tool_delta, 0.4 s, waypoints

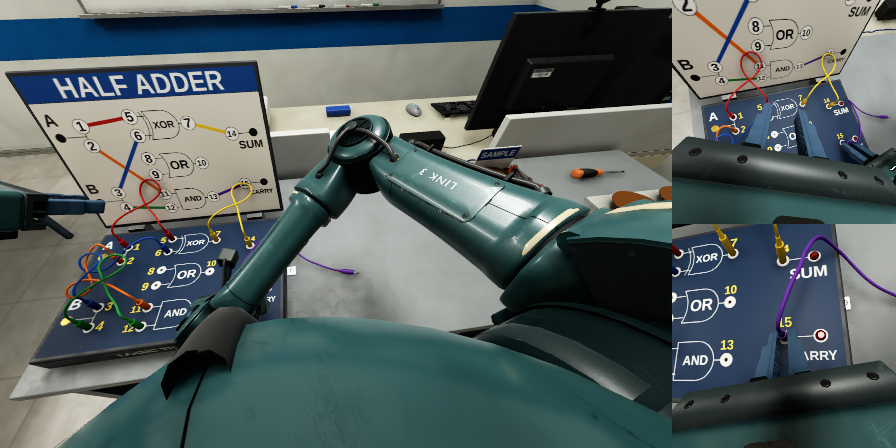R -192 470 216, -19 77 61, 96 1 29, 11. L -406 278 276, 21 71 68, 95 0 -30, 30. Base. Head -22 50. Camera 536, 0 76 64, 100 0 0

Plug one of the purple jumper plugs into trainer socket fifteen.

R504499499500497499489 L500499501500501499500 B500500500
